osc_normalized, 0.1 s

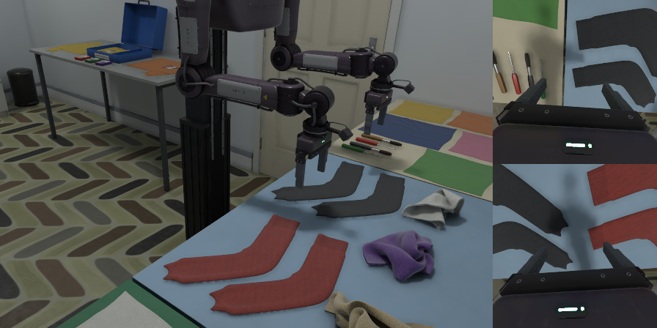R 416 -149 915, 0 -1 -100, 0 -100 1, 110. L 434 249 945, 0 -1 -100, 0 -100 1, 110. Base. Camera 856 -1030 1425, -54 72 -45, 79 61 2

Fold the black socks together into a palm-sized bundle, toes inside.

[0.000, -0.009, -0.002, 0.004, 0.000, 0.000, -1.00, 0.000, -0.010, 0.003, 0.004, 0.000, 0.000, -1.00, 0.000, -0.006, 0.000]
